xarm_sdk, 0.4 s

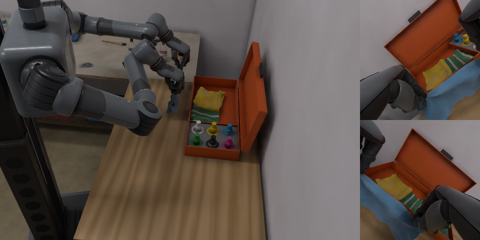R 502 124 149, 7 -1 -100, 96 -28 7, 0, tips 16 37 124, 23 45 123, 6 49 125, -14 43 57. L 560 295 150, 7 -2 -100, -95 31 -7, 0, tips 15 -37 125, 24 -49 124, 6 -48 125, -14 -43 56. Base. Camera 270 -999 1027, 17 72 -67, 98 -19 4
right.set_servo_cartesian([501.5, 124.2, 149.5, 176.1, -0.5, 73.9])
right.set_gripper_position(0)
right.move_thumb(16.1, 37.1, 124.0)
right.move_index(23.3, 45.4, 123.2)
right.move_middle(5.6, 49.4, 125.3)
right.move_ring(-13.5, 42.5, 56.7)
left.set_servo_cartesian([559.6, 295.4, 150.3, -175.8, 0.2, -108.2])
left.set_gripper_position(0)
left.move_thumb(15.2, -37.4, 124.5)
left.move_index(23.6, -49.1, 124.5)
left.move_middle(5.6, -48.0, 124.8)
left.move_ring(-13.6, -42.8, 56.1)
base.move(0.0, 0.0, 0.0)

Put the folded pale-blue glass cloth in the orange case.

right.set_servo_cartesian([518.6, 119.4, 144.6, 176.8, -0.3, 73.9])
right.move_thumb(19.4, 58.9, 115.4)
right.move_index(22.5, 37.6, 120.0)
right.move_middle(5.6, 38.1, 118.6)
right.move_ring(-13.3, 41.8, 57.1)
left.set_servo_cartesian([576.8, 290.7, 145.2, -176.4, -0.1, -108.2])
left.move_thumb(19.1, -60.7, 116.1)
left.move_index(22.7, -38.2, 119.8)
left.move_middle(5.6, -38.0, 118.8)
left.move_ring(-13.5, -42.8, 56.1)
